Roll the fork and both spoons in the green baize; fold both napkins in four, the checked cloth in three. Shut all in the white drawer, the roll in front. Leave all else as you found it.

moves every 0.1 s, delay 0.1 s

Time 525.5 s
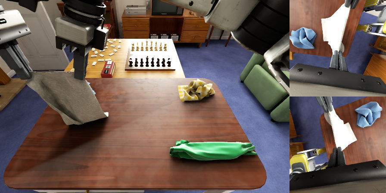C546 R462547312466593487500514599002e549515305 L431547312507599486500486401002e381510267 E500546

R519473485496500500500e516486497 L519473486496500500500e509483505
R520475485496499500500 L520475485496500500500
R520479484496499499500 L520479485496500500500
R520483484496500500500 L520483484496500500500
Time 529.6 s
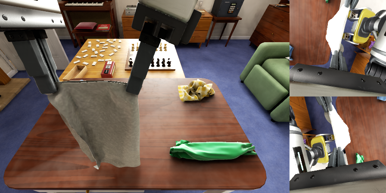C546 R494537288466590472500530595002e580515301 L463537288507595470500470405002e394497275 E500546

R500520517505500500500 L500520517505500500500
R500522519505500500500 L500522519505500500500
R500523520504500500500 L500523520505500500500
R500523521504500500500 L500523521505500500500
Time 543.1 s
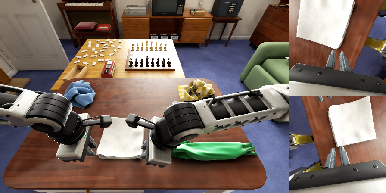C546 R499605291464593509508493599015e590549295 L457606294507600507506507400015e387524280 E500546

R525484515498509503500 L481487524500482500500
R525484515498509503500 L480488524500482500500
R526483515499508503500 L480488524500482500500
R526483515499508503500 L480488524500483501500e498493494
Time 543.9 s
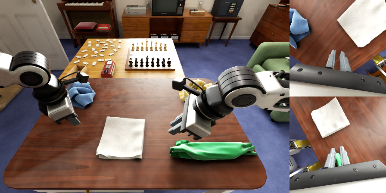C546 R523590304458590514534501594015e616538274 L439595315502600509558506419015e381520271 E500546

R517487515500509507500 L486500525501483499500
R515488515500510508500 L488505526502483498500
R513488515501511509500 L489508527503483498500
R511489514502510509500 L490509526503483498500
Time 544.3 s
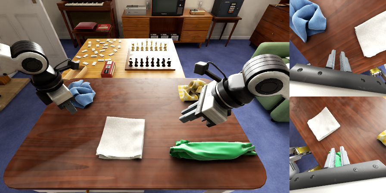C546 R529584310452585520546505589015e620537267 L434595325501599510575506434015e382520272 E500546

R511489514502510509500 L490509525503483498500e506502509
R511489514501510508500 L490508524503484498500e506499508
R510490513501509508500 L492507522503485499500e506500508
R507493509501506506500 L494505516502489499500
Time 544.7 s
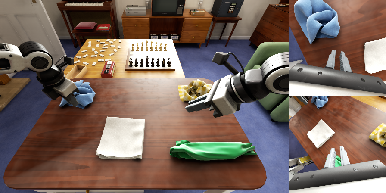C546 R534580316445578530558509581015e624536260 L429599336501599515589506456015e384521276 E500546

R504496505500504504500 L496503510501494499500
R502498502 L498502504501497499500
L500501501501499500500
L500500500
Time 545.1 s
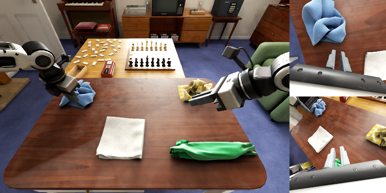C546 R536577319442574534562513577015e625536256 L427600341501599517594505467015e385522278 E500546

hold
L500500500500501500511
L500501500499504500500
L499503500499507501500
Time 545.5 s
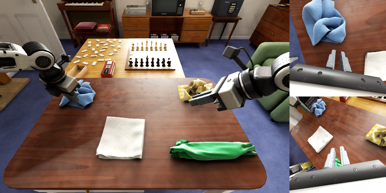C546 R536577319442574534562513577015e625536256 L427600341501599517594505465026e386522278 E500546

L498505500499512502500
L498506500498516502500
L498507500497518502500
L498508500498518502500
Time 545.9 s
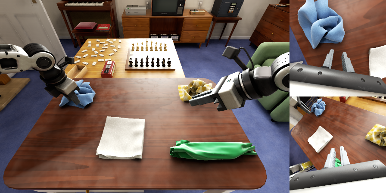C546 R536577319442574534562513577015e625536256 L427602341501599515587506451026e386523278 E500546

L498507500498518502500
L498507500498518502500
L498507500498518502500
L497507500498517502500e504500505
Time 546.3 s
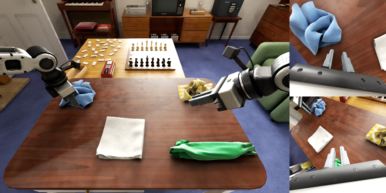C546 R536577319442574534562513577015e625536256 L426606341502599511567507426026e387525280 E500546

L497507500497517502500
L498507500497518502500
L498508500498518502500
L498507500498517501500
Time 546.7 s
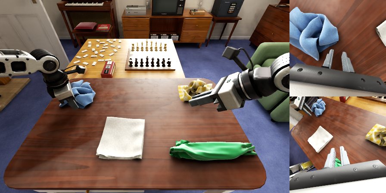C546 R536578319442574534562513577015e625536256 L425609341501600506545505411026e388526282 E500546

L499507500498518501500
L499509500499518501500
L499510501499518501500
L500509501498518501500
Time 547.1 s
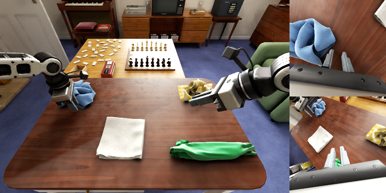C546 R536578319442574534562513577015e625536256 L424612341501600504523504403026e389528283 E500546

L500509500498518500500
L500509500499517500500e504503504
L499510501499517500500e505501505
L500508502499516500500e504504505
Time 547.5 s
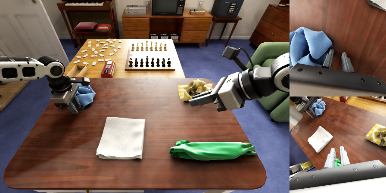C546 R536577319442574534562513577015e625536256 L424616341501600501496501400026e391530284 E500546

L501506504499512500500e505504504
L501504506500507501500
L502502508
L502501509
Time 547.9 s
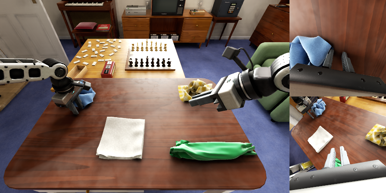C546 R536578319442574534562513577015e625536256 L424619343500600500478500403026e394532287 E500546

L502500510
L502500510
L502501509
L502502507
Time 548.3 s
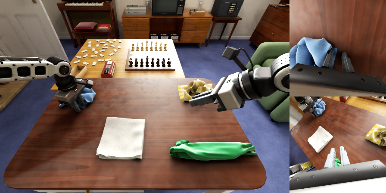C546 R536578319442574534562513577015e625536256 L425619348500600500478500402026e397533290 E500546

L501503503
L500503501
hold
hold
hold
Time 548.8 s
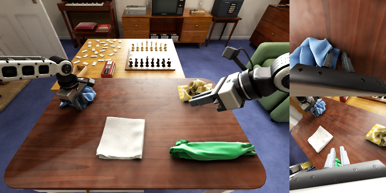C546 R536578319442574534562513577015e625536256 L426620349500600500478500402026e397534290 E500546

L499503499500500500497
L500503499501500500500
L500503499502500500497
L499502499502500500500
L499502498501500500497
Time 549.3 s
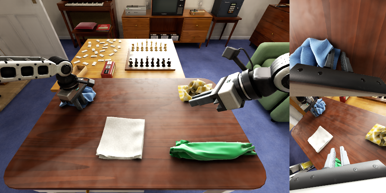C546 R536578319442574534562513577015e625536256 L426620349500600503478503403020e396533290 E500546

hold
L500502499499500500497
hold
L500502499500500500497
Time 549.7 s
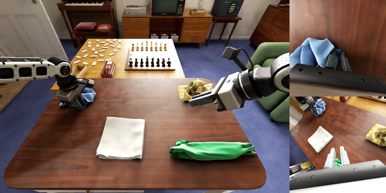C546 R536578319442574534562513577015e625536256 L426620349500600503478503403014e396533289 E500546

hold
L499502499500500500497
hold
L500502500499500500497
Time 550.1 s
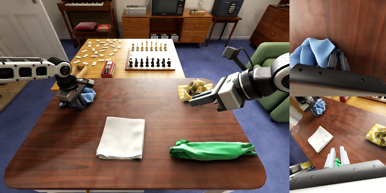C546 R536578319442574534562513577015e625536256 L426620349501600504478504403010e396533289 E500546

hold
L500502500500500500497
hold
hold
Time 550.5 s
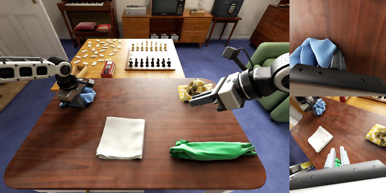C546 R536578319442574534562513577015e625536256 L426620349501600503478503403000e396533289 E500546

hold
L500502500499500500527
L500501500498500500500
L500500500
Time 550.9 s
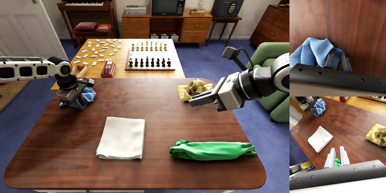C546 R536578319442574534562513577015e625536256 L426620349501600502478502402027e397533290 E500546

L500499501498500500500
L500499502498500500500
L501500503
L501500504
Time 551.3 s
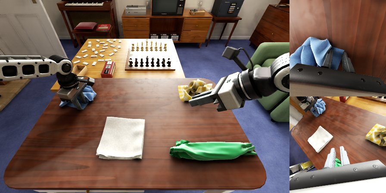C546 R536578319442574534562513577015e625536256 L426619350501600500478500402027e398534291 E500546

L501500504
L500500503
L500500502
hold
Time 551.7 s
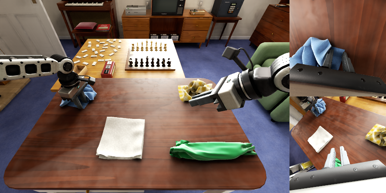C546 R536578319442574534562513577015e625536256 L426619351501600500478500402027e399534291 E500546

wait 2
L500501501
L500502501
L500502500
L500503500
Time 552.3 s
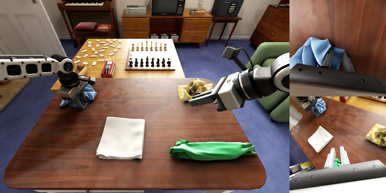C546 R536578319442574534562513577015e625536256 L426620352501600500478500402027e399535292 E500546

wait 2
L500503499500500500497
hold
L500503500499500500497
hold
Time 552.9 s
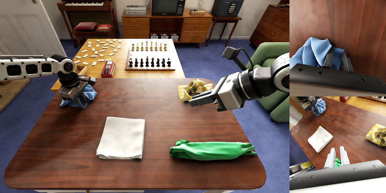C546 R536578319442574534562513577015e625536256 L426620352501600500478500402022e399535292 E500546

L500503499500500500497
hold
L500503499500500500497
hold
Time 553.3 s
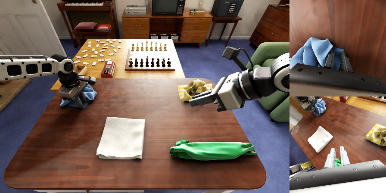C546 R536578319442574534562513577015e625536256 L426620352501600500478500402019e399535292 E500546

L500503499499500500497
hold
L500503500500500500497
hold
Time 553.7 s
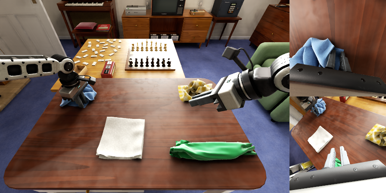C546 R536578319442574534562513577015e625536256 L426620352500600500478500402014e399535292 E500546

L499503499500500500497
hold
L500503499499500500497
hold
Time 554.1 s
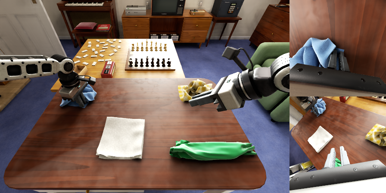C546 R536578319442574534562513577015e625536256 L426620352501600500478500402008e399535292 E500546

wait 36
L500502499
L500500500
L499499500
L500498501
hold
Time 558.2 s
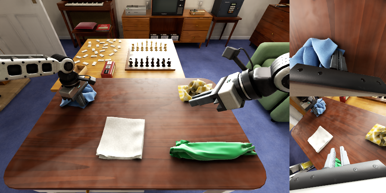C546 R536578319442574534562513577015e625536256 L426620351500600499478499402000e399535292 E500546

hold
hold
L500500500500500500536
hold
hold
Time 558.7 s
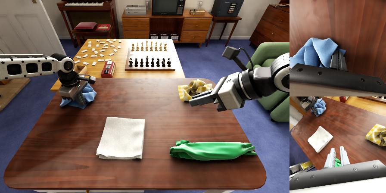C546 R536578319442574534562513577015e625536256 L426619352501600499478500402012e399534292 E500546

hold
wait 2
L500501500
L500502500
L500503500
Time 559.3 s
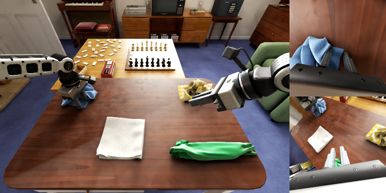C546 R536578319442574534562513577015e625536256 L426619352501600499478499402036e400535292 E500546

L500503501
hold
L500503500
hold
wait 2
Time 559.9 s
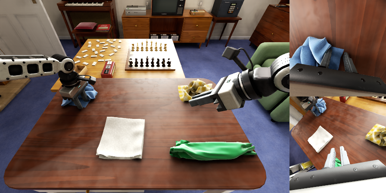C546 R536578319442574534562513577015e625536256 L426620352501600500478500402036e400535292 E500546

L500503499500500500497
hold
L499503499499500500497
hold
L499503499499500500497
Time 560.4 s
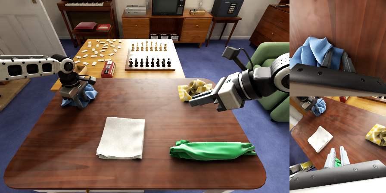C546 R536578319442574534562513577015e625536256 L426620352501600500478500402030e400535292 E500546

hold
L499503498499500501497
hold
L500503499499501500497
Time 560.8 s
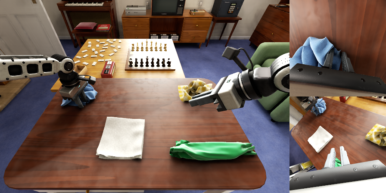C546 R536578319442574534562513577015e625536256 L426620352501600500478500402025e400535292 E500546

hold
L500503498500500500497
hold
L499503498499500500497
